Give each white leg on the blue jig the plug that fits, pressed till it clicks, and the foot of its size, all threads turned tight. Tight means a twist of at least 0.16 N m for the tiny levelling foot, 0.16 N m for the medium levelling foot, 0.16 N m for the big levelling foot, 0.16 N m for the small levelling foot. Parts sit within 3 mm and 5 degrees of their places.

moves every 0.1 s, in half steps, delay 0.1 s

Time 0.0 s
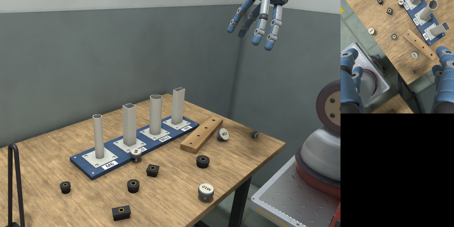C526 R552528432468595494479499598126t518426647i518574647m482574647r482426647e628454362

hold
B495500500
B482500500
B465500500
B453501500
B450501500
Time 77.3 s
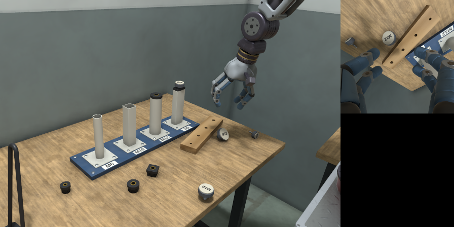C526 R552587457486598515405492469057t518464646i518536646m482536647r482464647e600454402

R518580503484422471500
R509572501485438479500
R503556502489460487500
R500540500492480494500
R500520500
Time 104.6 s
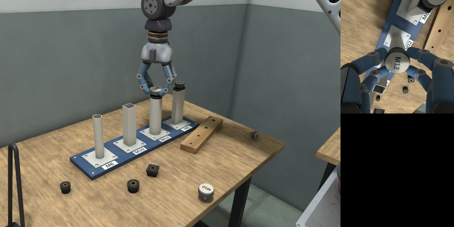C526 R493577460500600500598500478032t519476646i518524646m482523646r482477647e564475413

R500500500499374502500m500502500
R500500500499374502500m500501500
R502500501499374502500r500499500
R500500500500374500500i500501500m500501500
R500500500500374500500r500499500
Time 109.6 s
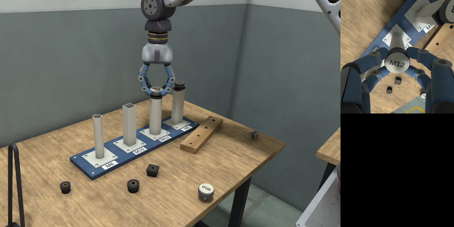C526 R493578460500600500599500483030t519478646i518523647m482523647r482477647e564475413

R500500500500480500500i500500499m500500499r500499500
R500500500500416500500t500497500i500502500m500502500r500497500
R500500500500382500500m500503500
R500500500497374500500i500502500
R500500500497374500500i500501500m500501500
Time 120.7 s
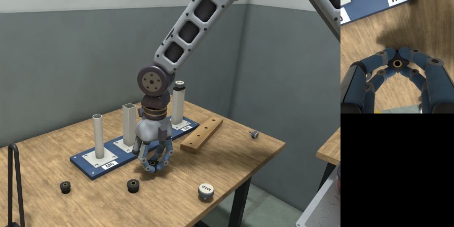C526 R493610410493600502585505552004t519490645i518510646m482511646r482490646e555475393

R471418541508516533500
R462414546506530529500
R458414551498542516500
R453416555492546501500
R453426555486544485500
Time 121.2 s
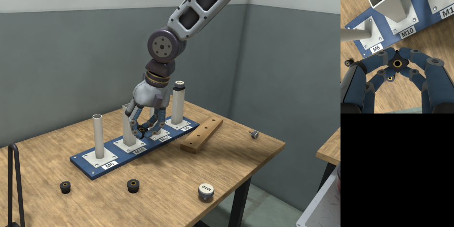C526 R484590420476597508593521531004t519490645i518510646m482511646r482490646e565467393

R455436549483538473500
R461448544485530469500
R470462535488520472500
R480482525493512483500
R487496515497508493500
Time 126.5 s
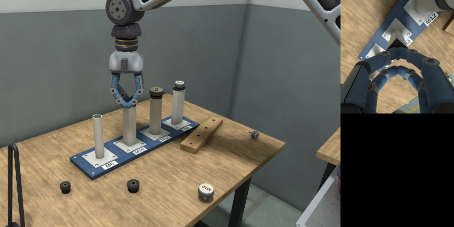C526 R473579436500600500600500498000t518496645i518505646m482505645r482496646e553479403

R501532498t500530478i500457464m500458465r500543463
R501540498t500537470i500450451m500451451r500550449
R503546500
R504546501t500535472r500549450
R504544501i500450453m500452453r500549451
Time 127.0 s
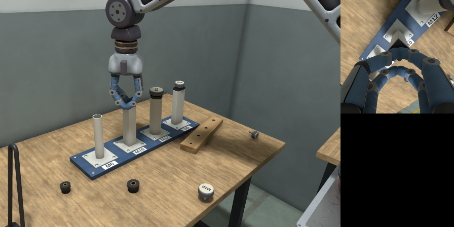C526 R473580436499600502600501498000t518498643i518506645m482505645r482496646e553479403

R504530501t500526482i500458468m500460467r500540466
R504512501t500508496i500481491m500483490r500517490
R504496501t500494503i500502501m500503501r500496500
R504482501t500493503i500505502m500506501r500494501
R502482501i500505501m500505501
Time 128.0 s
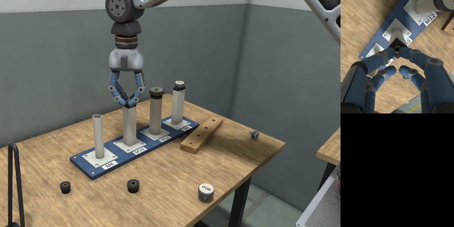C526 R474576435500600500600500501005t518489647i518510646m482511647r482490647e555478402

R542468462508454516500t500492500i500508500m500508500r500491500
R560486444514434522500t500490500i500511500m500511500r500489500
R574500432522418528500t500489500i500512500m500512500r500488500
R576512432528410530500t500491500i500510500r500491500
R576516436533408526500i500506500m500506500r500494500
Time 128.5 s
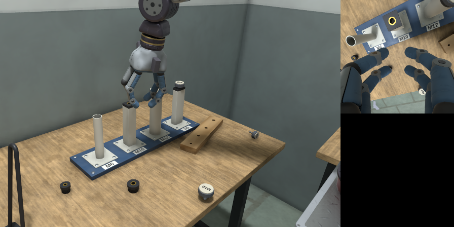C526 R486573424480598508585513550029t518477647i518522646m482523647r482478647e571463393

R570520440535408520500
R567526442536408511500
R563526444536408501500
R559528446535410493500
R557530448534410487500
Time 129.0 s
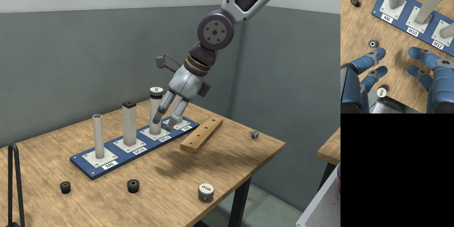C526 R505579407460591512511492599037t518473647i518526646m482527647r482474647e591453383

R557534448530408482500
R557536448526408477500
R556544447521408468500
R555550448517408463500
R551560450511410461500
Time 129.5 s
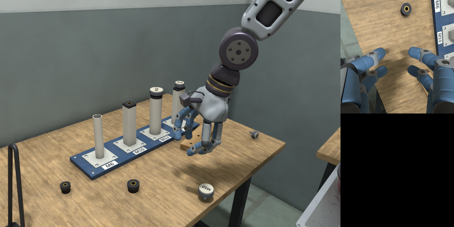C526 R520590394475597505433479571037t518473647i518526646m482527647r482473647e590453380

R546566457505416462500
R532566469502432467500
R518560481499450474500
R507546490499472484500
R502534497499488492500
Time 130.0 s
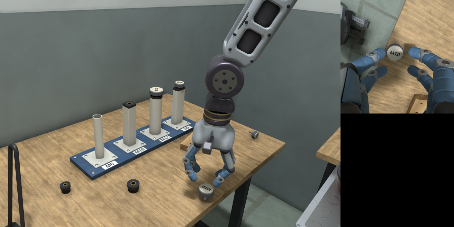C526 R528604387498600500404498526037t518473647i518526646m482527647r482473647e576459380

R500516500500496497500
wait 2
R500500500
R500502500
R502510501
R502518501
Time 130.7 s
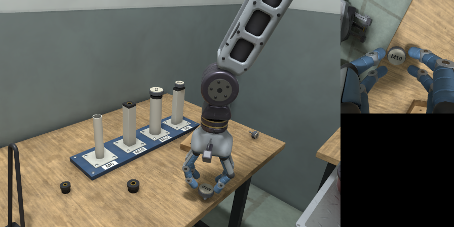C526 R528608386500600500403500524037t518473647i518526646m482527647r482473647e570462381

R503524500
R503524500t500502500i500499500m500498500r500502500
R500520500t500505500i500495500m500495500r500505500
R500512500t500505500
R500506500t500505500i500495500m500495500r500505500
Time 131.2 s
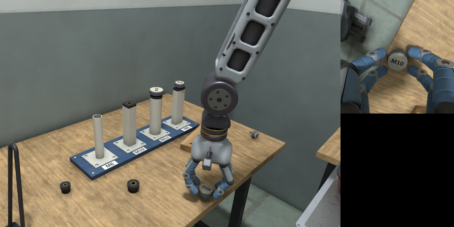C526 R528613387500600500403500524032t518476647i518524646m482524647r482476647e566465382

Rt500505500i500495500m500495500r500505500
Rt500505500i500495500m500495500r500505500
R500500500t500505500i500495500m500495500r500505500
Rt500501500i500499500m500499500r500501500
Rt500506498i500492497m500491497r500508497
Rt500511495i500485494m500484493r500516493
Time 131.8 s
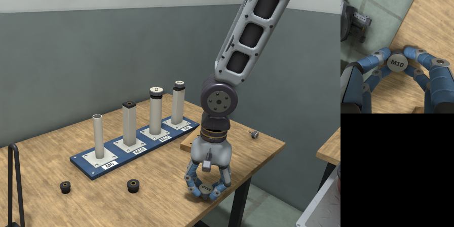C526 R529614386500600500403500524022t518482647i518519647m482520647r482481647e566465382

Rt500515494i500480492m500479491r500521491
R500498500
R499480502500496503500t500512495
R494460505501490506500
R479442519502476514500
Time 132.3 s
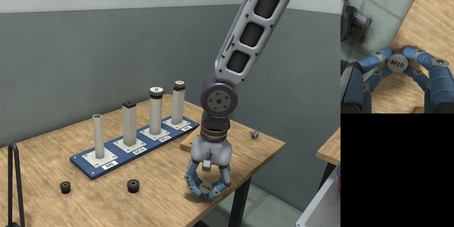C526 R528612387500600500403500523017t519484646i518517646m482518646r482483646e567464381

R460434535506460522500
R444430551513442529500
R433432558521430532500
R427436563528422530500
R423440565534418525500
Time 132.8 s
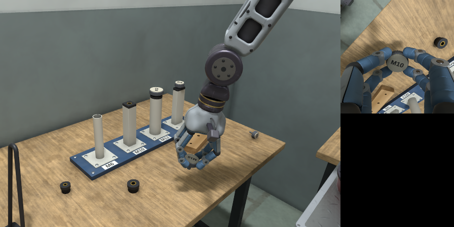C526 R517596396479598505404480482017t519484646i518517646m482518646r482483646e582456383

R421444569537416514500
R420446570539414504500
R417450571536414491500
R414452571531414478500
R410454573522416469500
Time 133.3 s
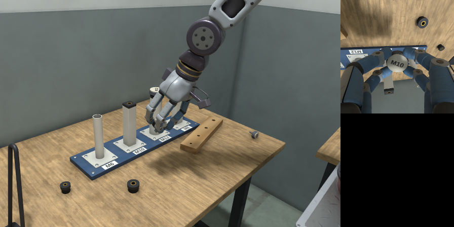C526 R494580416464593511452492413017t519484646i518517646m482518646r482483646e580458389

R410456573514420463500
R415462570505428459500
R422470564498438462500
R433482555495452469500
R448492544494466478500
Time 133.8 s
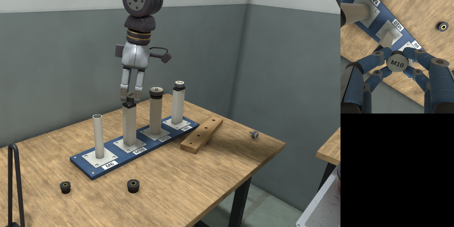C526 R473570433492600503514504401017t519484646i518517646m482518646r482483646e557475401

R466504527497478488500
R479512515498488496500
R491508506500494500500
hold
hold
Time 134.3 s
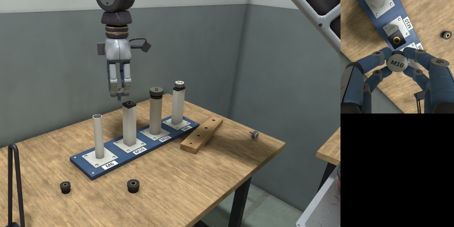C526 R467571438500600500528500404017t519484646i518517646m482518646r482483646e550483404

hold
R510500503
R521502505t499512495i501481492m501482493r501518493
R525502506
R521504505
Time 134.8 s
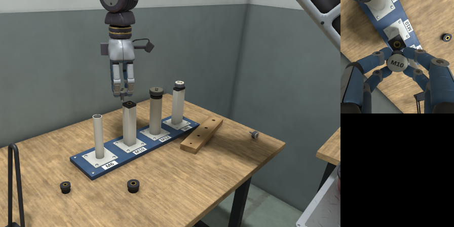C526 R470572439500600500529500404017t519484646i518517646m482518646r482483646e553480404

R518504506
R515506506
R510506503
R507504500
R503506500
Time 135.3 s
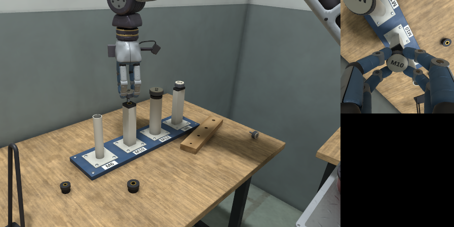C526 R474573440500600500528500404017t519484646i518517646m482518646r482483646e555479405

R502508501
R500512500
R500512500
hold
R500504500i501482492m501482493r501518493
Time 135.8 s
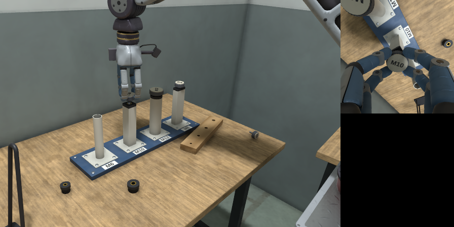C526 R474575440500600500528500404017t519484646i518517646m482518646r482483646e554479405

Ri501482492m501482493r501518493
Ri501482492m501482493r501518493
Ri501482493m501482493r501518493
R500504500i501482493m501482493r501518493
R500508500500508500500i501482493m501482493r501518493
R500508500500546500500i501482492m501482493r501518493
R500504500500588500500i501481492m501482493r501518493
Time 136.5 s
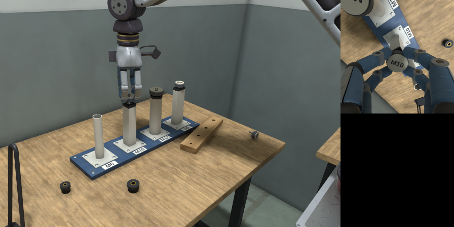C526 R474576440500600500527500404017t519484646i518517646m482517646r482483646e554479405

R500504500501612498500i501481492m501482493r501517493
R500502500501618498500i501482492m501482493r501517493
R498502499501620498500i501482492m501482493r501517493
R498504499500620500500i501482492m501482493r502517493
R498504499502618501500i502482492m502482493r502518493
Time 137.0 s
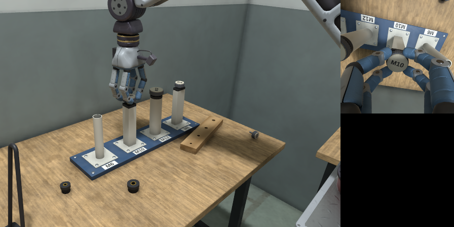C526 R474577440500600500431500427017t519484646i518517646m482517646r482483646e554480405

R500502500502618501500i502482493m502483493r502518493
R500502500500618500500i502482493m502483493r502518493
R500502500500618500500i502482493m502483493r502518493
R498502499501618498500i502482492m502482493r502518493
R498502499501618498500i502482492m502482493r502518493
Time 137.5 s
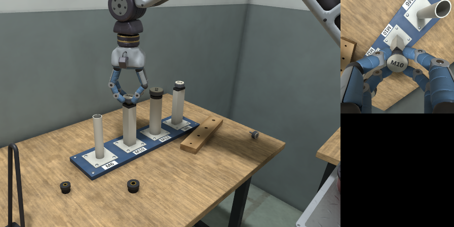C526 R474577440500600500401500513017t519484646i518517646m482517646r482483646e554479405

R498504499500618500500i502482492m502482493r502518493
R500502500502618501500i502482493m502483493r502518493
R500502500502620501500i502482493m502483493r502518493
R498502499500620500500i502482493m502483493r502518493
R498502499500618500500t499512495i502482493m502482493r502518493
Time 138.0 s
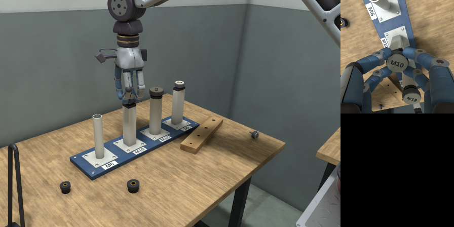C526 R474577440500600500472500596017t519484646i518517646m482517646r482483646e554479405

R498502499501618498500i502482492m502482493r502518493
R500502500501618498500i502482492m502482493r502518493
R500502500501618498500i502482493m502482493r502518493
R500502500503618500500i502482493m502482493r502518493
R498504499503618500500t499509496i501486495m501486495r501513495
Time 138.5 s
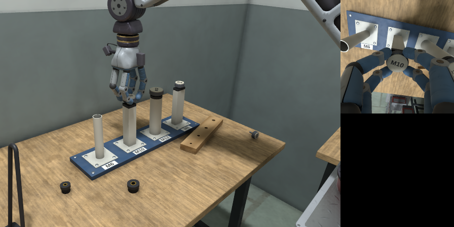C526 R474577440500600500561500579017t519484646i518517646m482517646r482483646e554480405

R498504499502618501500t500503499i500495499m500495499r500505499
R500502500500614500500t500499500i500500499m500501500r500499500
R500502500500590500500i500500499
R500504500500552500500t500499500i500500499r500499500
R500504500500480500500t500499500i500501500m500500499r500499500
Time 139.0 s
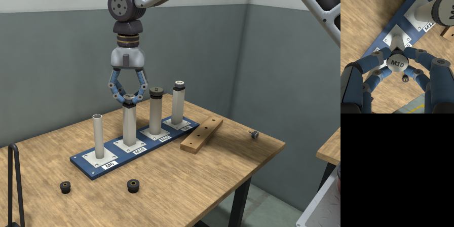C526 R474577440500600500600500494020t519483646i518519646m482519646r482482646e554480405

R500502500500416500500t500497500i500503500m500502500r500497500
R498502499500380500500t500497500m500503500r500497500
R500500500500372500500t500497500m500503500
R500500500498374499500t500499500r500499500
R500498500498374499500
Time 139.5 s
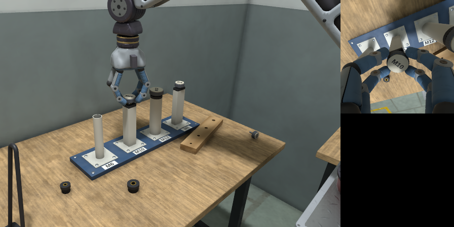C526 R474577440500600500583500555027t519479646i518522646m482522646r482479646e554480405

R500500500497374500500t500499500
R500498500499374502500i500500501m500500501r500499500
R500500500499376502500i500501501
R500500500500374500500
R500500500498374499500
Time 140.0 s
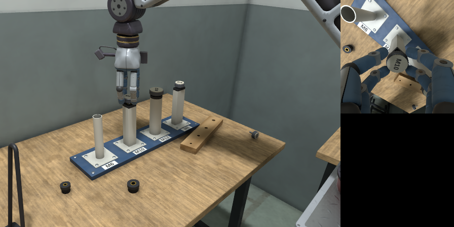C526 R474577440500600500476500597029t519478646i518522646m482523647r482478646e554480405

R500500500497374500500
R500500500497374500500
R500498500499374502500
R500498500500374500500
R500500500500376500500
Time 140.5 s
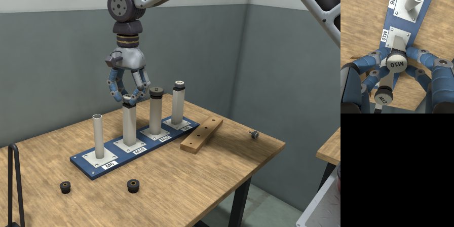C526 R474577440500600500402500521029t519478646i518523646m482523647r482478646e554480405

R500500500500376500500
R500500500497374500500
R500500500497374500500
R500500500500374500500
R500498500500374500500
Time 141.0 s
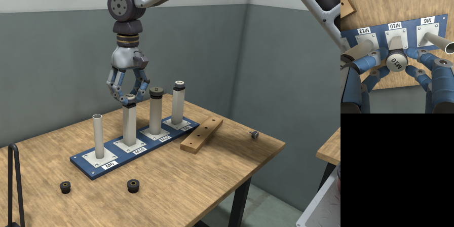C526 R474577440500600500430500429029t519478646i518523646m482523647r482478646e554480405

R500500500500374500500
R500502500497374500500
R500500500497382500500t499501500i500499500m500498500r500501500
R500500500500414500500t499504500i500495500m500495500r500504500
R500500500500452500500m500495500
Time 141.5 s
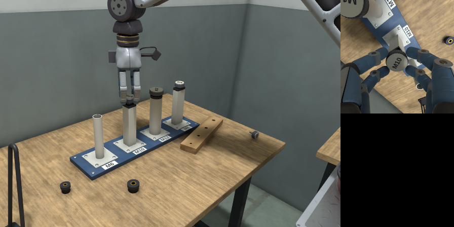C526 R474577440500600499532499405029t519478646i518523646m482522647r482478646e554480405

R500498500500480500500t500504500m500495500r500504500
R500500500t500499500i500501500m500498500r500504500
Rt501500500i500498499r500501500
Rt500506498i500490497m500491497r500507498
R500500500500510500500t500511496i500484494m500485494r500513495
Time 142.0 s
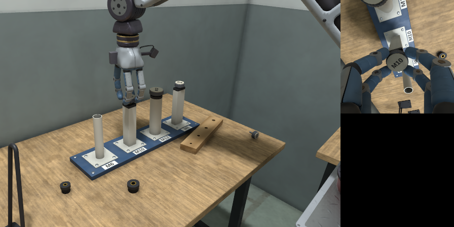C526 R474577440500600500552500414025t519480647i518520647m482519647r482481647e554480405

R500500500500550500500i500485495
R500500500502594501500
R500500500503618500500
R500498500501624498500t500510497i500485495m500486495r500513495
R500498500500624500500t500512496i500484494m500484494r500515494
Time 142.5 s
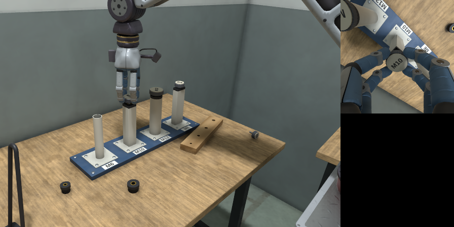C526 R474577440500600500478500403020t519481646i518518646m482516646r482483646e554480405

R500500500500624500500t499513495i500482493m500482493r500517493
R500500500500624500500
R500498500501624498500t499513495
R500498500503624500500m500483493
R501498498503624500500
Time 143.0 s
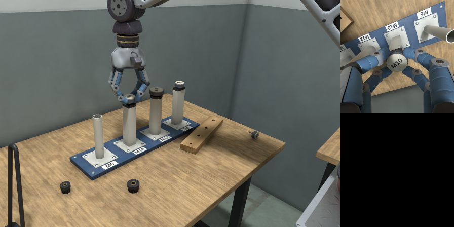C526 R474577440500600500406500465020t519482646i518517646m482516646r482483646e554480405

R501498498502624501500
R501498498500624500500
R501498498500624500500
R498500499500626500500
R498498499501626498500
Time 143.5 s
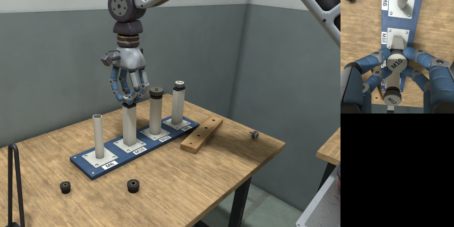C526 R474577440500600500427500568020t519482646i518517646m482516646r482483646e554480405

R498498499501624498500
R498498499503624500500
R498498499502624501500
R498498499502624501500
R498500499500624500500
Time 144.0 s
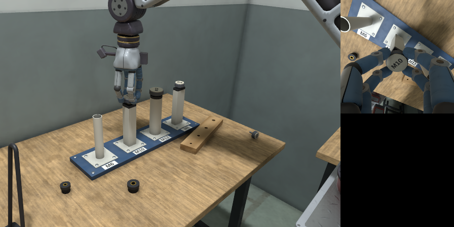C526 R474577440500600500538500592020t519482646i518517646m482516646r482483646e554479405

R498500499501624498500
R497498500501624498500t500510496i501487495m501487495r501513495
R497498500501624498500t500503499i500495499m500495499r500504499
R497500500502620501500t500499500i500501500m500501500r500499500
R497500500502594501500
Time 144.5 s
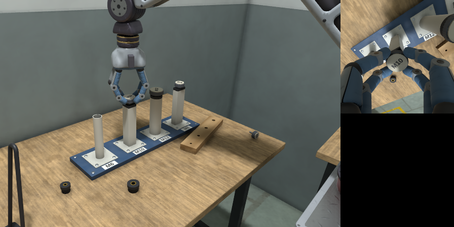C526 R474577440500600500598500519021t519482646i518519646m482517647r482483646e554480405

R500500500500554500500t500499500r500499500
R500500500500480500500t500499500i500500499m500500499r500499500
R500500500500416500500t500497500i500501500m500501500r500497500
R499500502500382500500i500501500m500502500
R499500502498374499500
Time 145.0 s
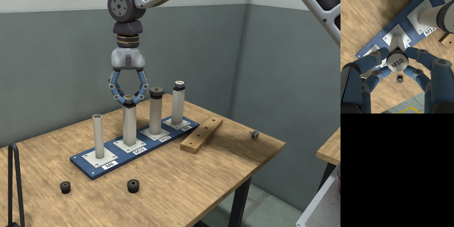C526 R474577440500600500597500524026t519479646i518521646m482519646r482480646e554479405

R500500500497374500500t500501500
R500500500497374500500m500500499
R500500500499374502500
R500500500500374500500
R500500500500374500500m500499500
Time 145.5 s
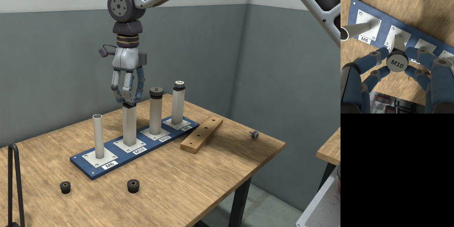C526 R474577440500600500510500600026t519479646i518521646m482521646r482479646e554480405

R500500500497374500500
R500500500497374500500
R500500500499374502500
R500500500500374500500
R500500500500376500500r500501500
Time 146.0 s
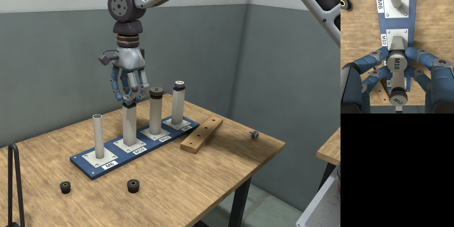C526 R474577440500600500415500552026t519479646i518521646m482520646r482479646e554480405

R498500499498376499500
R500500500497374500500
R500500500497374500500
R500500500499374502500
R500500500500374500500
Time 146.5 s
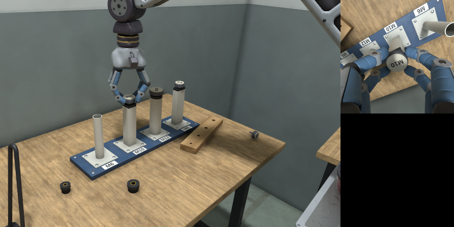C526 R474577440500600500416500446026t519479646i518521646m482520646r482479646e554480405

R500500500500374500500
R500500500500374500500
R500500500499374502500
R500500500497374500500
R500500500500382500500t499501500i500499500
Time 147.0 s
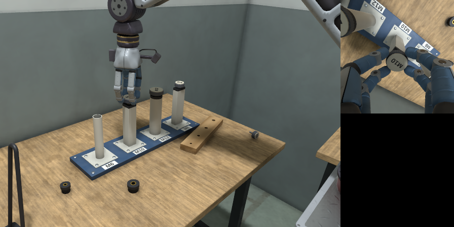C526 R474577440500600500511500401026t519479646i518521646m482520646r482479646e554480405

R500500500500414500500t499504500i500496500m500496500r500504500
R500500500500452500500
R500502500500482500500t500499500i500495500
Rt500501499i500496499m500497499
R500500500500500500500t500507497i500489496m500490496r500510496
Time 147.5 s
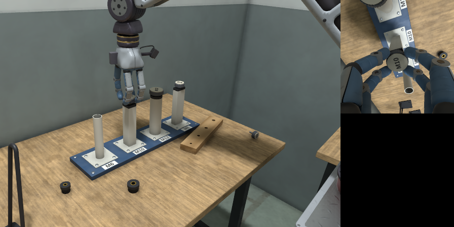C526 R474577440500600500551500414023t518480646i518519647m482518646r482481647e554480405

Rt500514495i500483493m500483493r500517493
R500500500500508500500t500514495i500481492m500482492r500519492
R500500500500548500500m500482493
R500500500500594500500
R500500500501618498500
R500500500501622498500
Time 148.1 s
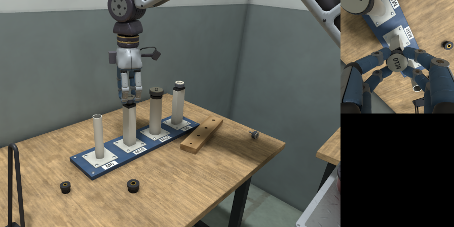C526 R474577440500600500510500400019t519483646i518517646m482516645r482483646e554480405

R500500500503624500500
R500500500502624501500
R500500500500624500500
R500500500500624500500
R500500500501624498500
